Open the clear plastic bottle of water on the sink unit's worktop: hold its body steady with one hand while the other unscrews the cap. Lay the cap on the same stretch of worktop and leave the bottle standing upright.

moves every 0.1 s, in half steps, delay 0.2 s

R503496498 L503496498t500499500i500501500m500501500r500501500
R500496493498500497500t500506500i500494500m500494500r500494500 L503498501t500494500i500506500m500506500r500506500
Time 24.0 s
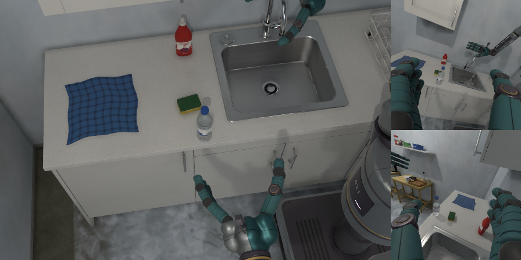C560 R561811547411513455454481586202t500381732i537616735m500616735r463616735e657704530 L527806384489508599594467513201t500620732i537383734m500383734r463383734e618723303

R496496486496498493500t500511500i500489500m500489500r500489500 L505502504499498503500t500488500i500512500m500512500r500512500
R489496469488494484500t500511500i500489500m500489500r500489500 L507508512499496503500t500489500i500512500m500512500r500512500
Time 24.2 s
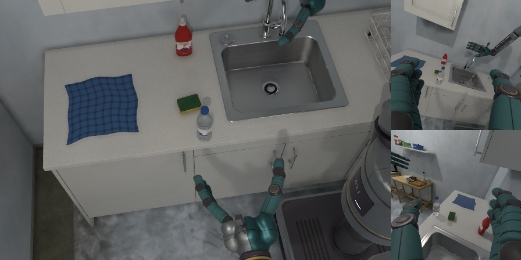C560 R561811547412514455453482587202t500382732i537615735m500615735r463615735e657704530 L527806384489508599593467513201t500618732i537385735m500385735r463385735e618723303

R480496456482492474500t500509499i500489499m500489499r500489499 L509516523498492504500t500490500i500511500m500511500r500511500
R474496441478490464500t500507499i500489499m500489499r500489499 L511524533496492505500t500493500i500511500m500511500r500511500
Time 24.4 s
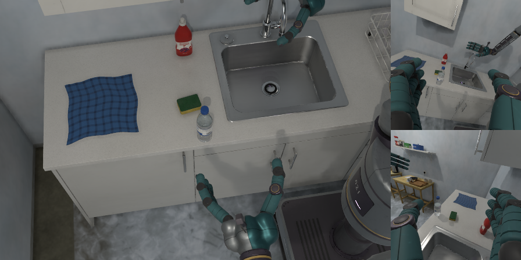C560 R560811546412515454452485586191t500389733i537608735m500608735r463608735e657703530 L527806385489509599594468513190t500611732i537392735m500392735r463392735e618723303

R472498433478490460500t500506500i500489500m500489500r500489500 L512530539496490505500t500494500i500511500m500511500r500511500
R471500431481490456500t500506500i500488500m500488500r500488500 L511534542496490505500t500494500i500511500m500511500r500511500
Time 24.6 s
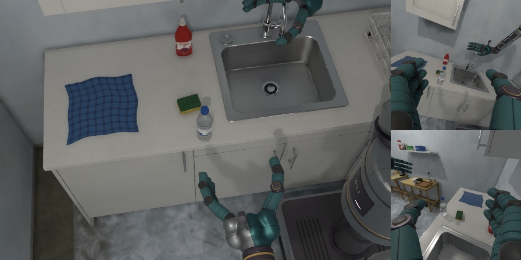C560 R557811541416521450449497586179t500394732i537601735m500601735r463601735e657702527 L527808388486509599594469516178t500606732i537399735m500399735r463399735e619722304

R472504433482492455500t500508500i500487500m500487500r500487500 L510536543495490503500t500493500i500511500m500511500r500511500
R474504437486494453500t500508500i500488500m500488500r500488500 L510538543493492504500t500492500i500511500m500511500r500511500
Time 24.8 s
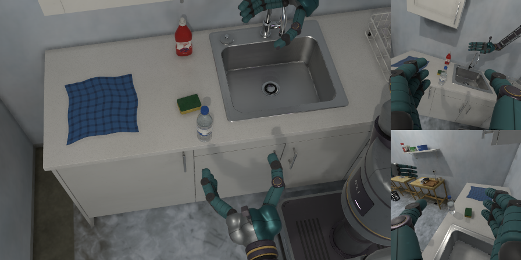C560 R554812534422528445446513583169t500397732i537595734m500595734r463595734e657699523 L528812392482510598594471520168t500602732i537406735m500406735r463406735e619721304

R477508439487496452500t500509499i500488500m500488500r500488500 L510540543493492504500t500491499i500511500m500511500r500511500
R478508441492500451500t500509499i500487500m500487500r500487500 L510542543493492504500t500491499i500512500m500512500r500512500
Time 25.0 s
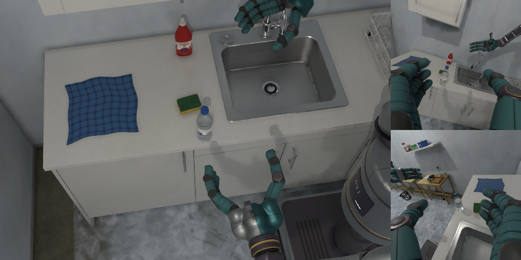C560 R551814526431539440448531580153t500403732i537584734m500584734r463584734e656696518 L528817398478511597593473524154t500597733i537414735m500414735r463414735e618722305

R479510445495502452500t500510500i500488500m500488500r500488500 L510542543495490503500t500491499i500512500m500512500r500512500
R477510446497504453500t500510500i500488500m500488500r500488500 L509542546495490503500t500490500i500512500m500512500r500512500
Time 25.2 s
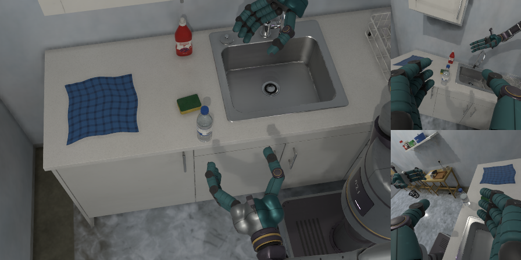C560 R549815521437546437452540578145t500407732i537580734m500580734r463580734e656696517 L529821401476512596593475526145t500593732i537419735m500419735r463419735e617722305

R477514453500506453500t500511500i500488500m500488500r500488500 L509546546493490504500t500490500i500512500m500512500r500512500
R475516454503508454500t500512500i500488500m500488500r500488500 L507548547493492504500t500489500i500505500m500505500r500505500
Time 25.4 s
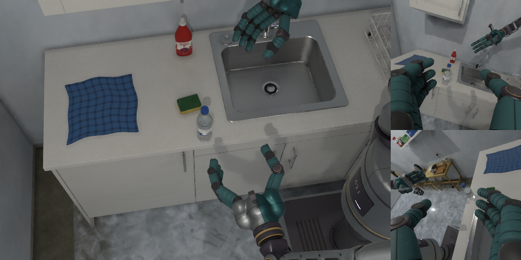C560 R547817516445555437461550577132t500412732i537572734m500572734r463572734e656694514 L529825406473512595593477529133t500588732i537427735m500427735r463427735e616723305

R474518457507510454500t500512500i500488500m500488500r500488500 L506550545493492504500t500489500i500505500m500505500r500505500
R471518459511512456500t500512500i500488500m500488500r500488500 L503550545495490503500t500488500i500503500m500503500r500503500
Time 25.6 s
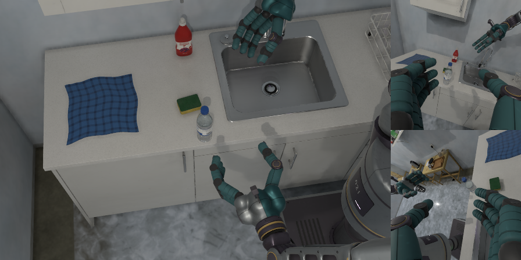C560 R545819511454563438472556578119t500418732i537565734m500565734r463565734e655694513 L529830411470514594592479533120t500582732i537434735m500434735r463434735e614725306

R468518463513514460500t500511500i500488500m500488500r500488500 L503552545495490503500t500489500e463530515
R468520466514518461500t500512500i500488500m500488500r500488500 L504554546493490504500t500499500i500501500m500501500r500501500e458532520
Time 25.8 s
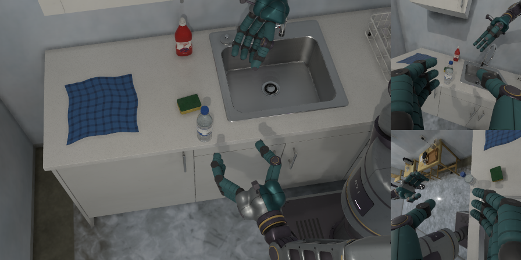C560 R542822507464572440485559580105t500425732i537558734m500558734r463558734e653694513 L530836416467515593592481535113t500576732i537435735m500435735r463435735e611727306

R466522467516520465500t500512500i500488500m500488500r500488500 L503554547493492504500t500494500i500505500m500505500r500505500
R460522468520522467500t500512500i500489500m500489500r500489500 L501556548493492504500t500498500i500501500m500501500r500501500
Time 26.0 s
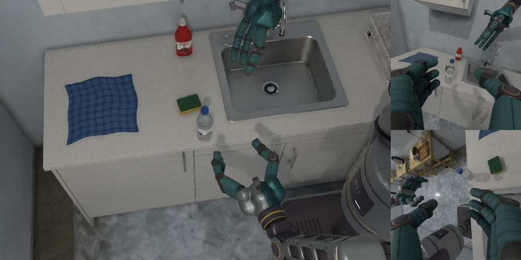C560 R539824504472579445497557582091t500431732i537551734m500551734r463551734e650695513 L529841420464515592591483539105t500570732i537437735m500437735r463437735e607730307

R457524467521522469500t500512500i500495500m500495500r500495500 L500558547495490503500t500494500i500502500m500502500r500502500
R453522468523524472500t500512500i500496500m500496500r500496500 L498560548495490503500t500486498i500505499m500505499r500505499
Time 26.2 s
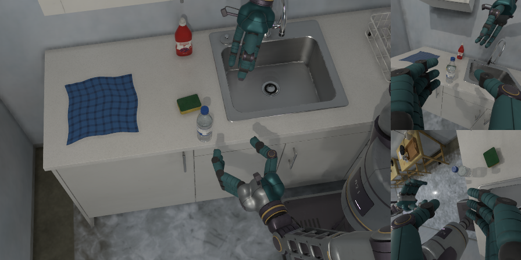C560 R535827501479585451511552585077t500438732i537543734m500543734r463543734e646696514 L529847426461516591590485541102t500569732i537438735m500438735r463438735e603734309

R450522467522526475500t500512500 L497560549493490504500t500498500i500498500m500498500r500498500
R447522466523528479500t500512500 L493560551493490504500
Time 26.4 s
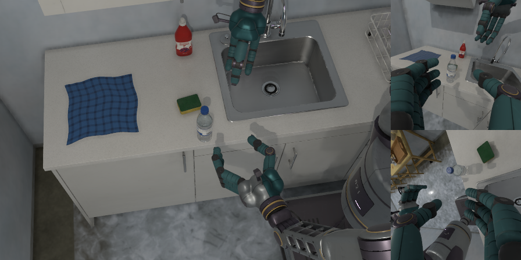C560 R529831498487591461526541587065t500446732i537540734m500540734r463540734e638699514 L528855432457517589588488545097t500565732i537440735m500440735r463440735e595742312

R446524467524528481500t500503500i500498500m500498500r500498500e427528490 L490562550493490504500
R443524467524528486500t500509498i500494499m500494499r500494499 L489562551493490504500
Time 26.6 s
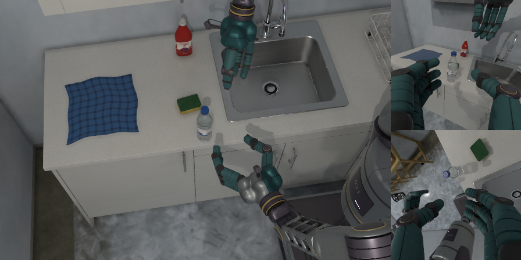C560 R525833496491594467535534587059t500451732i537538734m500538734r463538734e634700514 L528860436455518588588490547093t500561731i537440734m500440734r463440734e593745314

R439522464523530488500t500504500i500500501m500500501r500500501 L487562552492490502500
R438520463524530493500t500508498i500498499m500498499r500498499 L485560549494490501500
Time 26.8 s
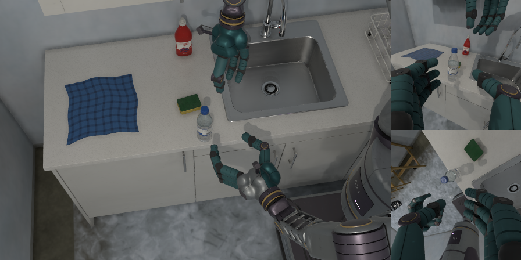C560 R518836492496597477548522585053t500455732i537537734m500537734r463537734e623704512 L526869442451519585586493551099t500565732i537437735m500437735r463437735e585754320

R439518460525530495500t500514497i500495499m500495499r500495499 L483558545495490503500
R444514461523530496500t500500501i500502500m500502500r500502500 L483548538493490504500
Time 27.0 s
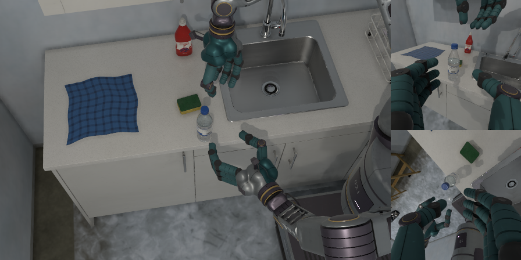C560 R511839489498599485558514580048t500459731i537536735m500536735r463536735e615706508 L524875448449520584585495553099t500565732i537437735m500437735r463437735e581759325

R453510465520528498500 L485538533493490504500
R468506477513520499500 L487524522492490502500
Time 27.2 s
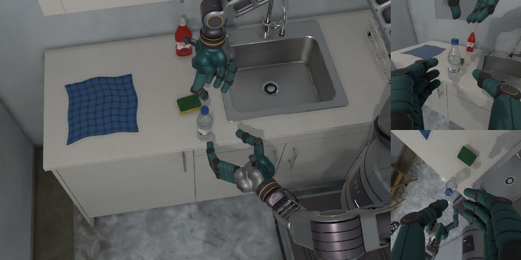C560 R506840486499600491564508576040t500465730i537533734m500533734r463533734e611708506 L522880451447520582583496555099t500565732i537437735m500437735r463437735e579763327

R482504485509512499500 L493514516
R493500492505506501500 L497504507
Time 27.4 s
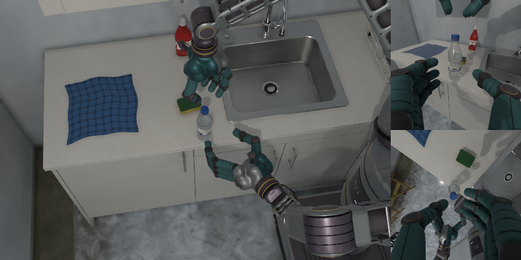C560 R501842483500600497571502570046t500462732i537536734m500536734r463536734e605710501 L520884454444521580582499557099t500565732i537437735m500437735r463437735e576766332

R500498496 L501500502498498501500
hold
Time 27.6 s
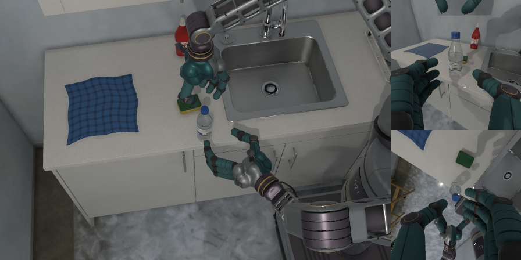C560 R499842482501600500574499567049t500460732i537537734m500537734r463537734e601711498 L519886455443522579581500559099t500565732i537437735m500437735r463437735e575768335

hold
hold
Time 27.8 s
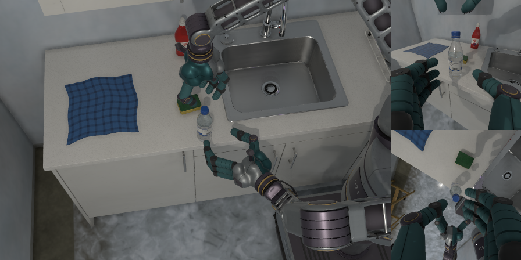C560 R499842482501600500574499567049t500460732i537537734m500537734r463537734e601711497 L519886456442522579581500559099t500565732i537437735m500437735r463437735e575768336

hold
hold
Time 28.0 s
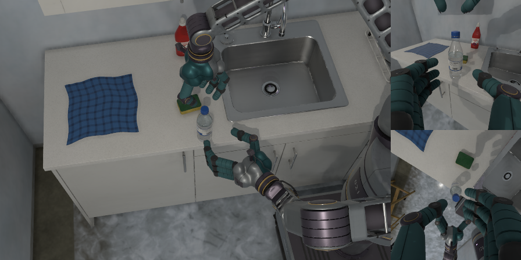C560 R499842482500600500574500567049t500460732i537537734m500537734r463537734e601711497 L519886456442522578580501559099t500565732i537437735m500437735r463437735e575768336

R505494497 L503494498
R507492496 L505492497
hold
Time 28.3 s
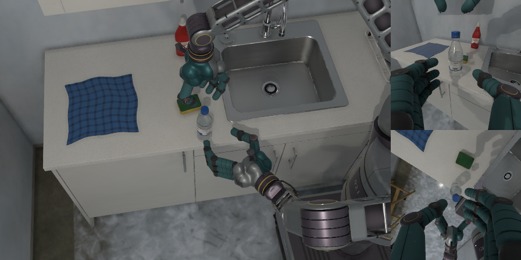C560 R499842482500600500574500567049t500460732i537537734m500537734r463537734e601711497 L519886456442522578580500560099t500565732i537437735m500437735r463437735e575768336

hold
hold
